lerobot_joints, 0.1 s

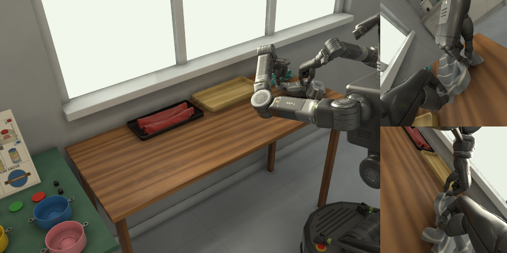R joints 91 37 -64 122 62 -89 51, 487 -69 99, 1 0 -100, 89 45 0, 0, tips 16 40 124, 17 54 125, 7 45 63, -10 43 56, -22 42 51. L joints 89 17 -56 74 87 -82 -30, 588 -2 89, 0 -1 -100, -14 99 -1, 0, tips 15 -39 124, 16 -54 125, 6 -45 63, -10 -43 56, -22 -42 51. Torso joints 145. Base. Camera -542 1259 937, 71 -44 -55, -56 -82 -6
{"right_j1.pos": 91.4, "right_j2.pos": 36.9, "right_j3.pos": -63.8, "right_j4.pos": 121.8, "right_j5.pos": 61.6, "right_j6.pos": -88.9, "right_j7.pos": 51.0, "right_grip.pos": 0, "right_thumb_x.pos": 16.0, "right_thumb_y.pos": 39.7, "right_thumb_z.pos": 124.0, "right_index_x.pos": 17.2, "right_index_y.pos": 54.4, "right_index_z.pos": 124.9, "right_middle_x.pos": 6.6, "right_middle_y.pos": 45.0, "right_middle_z.pos": 62.9, "right_ring_x.pos": -10.0, "right_ring_y.pos": 43.2, "right_ring_z.pos": 55.9, "right_little_x.pos": -22.0, "right_little_y.pos": 41.7, "right_little_z.pos": 50.9, "left_j1.pos": 89.5, "left_j2.pos": 17.1, "left_j3.pos": -56.2, "left_j4.pos": 74.2, "left_j5.pos": 87.4, "left_j6.pos": -81.5, "left_j7.pos": -30.5, "left_grip.pos": 0, "left_thumb_x.pos": 14.9, "left_thumb_y.pos": -39.0, "left_thumb_z.pos": 123.8, "left_index_x.pos": 16.3, "left_index_y.pos": -54.5, "left_index_z.pos": 124.8, "left_middle_x.pos": 6.5, "left_middle_y.pos": -44.7, "left_middle_z.pos": 62.6, "left_ring_x.pos": -9.9, "left_ring_y.pos": -43.2, "left_ring_z.pos": 55.7, "left_little_x.pos": -21.9, "left_little_y.pos": -41.7, "left_little_z.pos": 50.6, "t1.pos": 145.5, "forward.pos": 0.0, "left.pos": 0.0, "turn_left.pos": 0.0}

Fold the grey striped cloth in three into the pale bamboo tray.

{"right_j1.pos": 93.0, "right_j2.pos": 37.6, "right_j3.pos": -62.0, "right_j4.pos": 119.6, "right_j5.pos": 66.3, "right_j6.pos": -87.4, "right_j7.pos": 44.7, "right_grip.pos": 0, "right_thumb_x.pos": 16.0, "right_thumb_y.pos": 49.4, "right_thumb_z.pos": 120.7, "right_index_x.pos": 18.2, "right_index_y.pos": 44.4, "right_index_z.pos": 120.9, "right_middle_x.pos": 6.6, "right_middle_y.pos": 45.0, "right_middle_z.pos": 62.9, "right_ring_x.pos": -10.3, "right_ring_y.pos": 42.8, "right_ring_z.pos": 55.5, "right_little_x.pos": -21.4, "right_little_y.pos": 41.1, "right_little_z.pos": 51.5, "left_j1.pos": 90.0, "left_j2.pos": 20.5, "left_j3.pos": -55.4, "left_j4.pos": 78.5, "left_j5.pos": 87.2, "left_j6.pos": -82.5, "left_j7.pos": -25.3, "left_grip.pos": 0, "left_thumb_x.pos": 16.3, "left_thumb_y.pos": -48.9, "left_thumb_z.pos": 120.6, "left_index_x.pos": 17.9, "left_index_y.pos": -46.4, "left_index_z.pos": 121.6, "left_middle_x.pos": 6.4, "left_middle_y.pos": -44.8, "left_middle_z.pos": 63.0, "left_ring_x.pos": -10.0, "left_ring_y.pos": -43.5, "left_ring_z.pos": 55.6, "left_little_x.pos": -21.1, "left_little_y.pos": -40.9, "left_little_z.pos": 51.1, "t1.pos": 146.1, "forward.pos": 0.0, "left.pos": 0.1, "turn_left.pos": 0.0}
